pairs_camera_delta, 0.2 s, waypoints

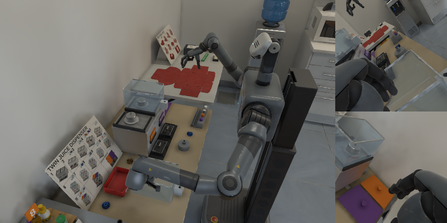R 157 -306 1670, -10 80 59, -99 -12 -1, 94, tips 17 -9 123, 28 100 125, 6 103 125, -13 40 66. L -70 326 1181, 5 67 74, -28 72 -63, 28, tips 17 -24 124, 26 -69 124, 6 -69 124, -15 -69 121. Base. Camera 1115, 1 -81 -59

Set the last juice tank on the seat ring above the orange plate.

R: position x=+0 y=+0 z=+0 thumb thumb_x=+0 thumb_y=+1 thumb_z=+0 index index_x=+0 index_y=+2 index_z=-1 middle middle_x=+0 middle_y=+0 middle_z=+0 ring ring_x=+0 ring_y=+0 ring_z=+0 | L: position x=+0 y=+18 z=+13 rotation rx=-0.5 ry=+0.6 rz=-0.1 thumb thumb_x=+0 thumb_y=+0 thumb_z=+0 index index_x=+0 index_y=+0 index_z=+0 middle middle_x=+0 middle_y=+0 middle_z=+0 ring ring_x=+0 ring_y=-1 ring_z=+0
